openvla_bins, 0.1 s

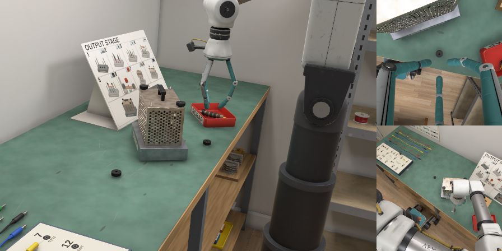R 73 -67 1373, -9 93 36, 58 -24 78, 39, tips 0 -26 199, 23 13 199, -22 13 200. Base. Camera 560, 9 -93 -36

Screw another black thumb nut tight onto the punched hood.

127 143 133 129 119 124 57 128 128 128 128 128 128 128 128 128 128 128 128
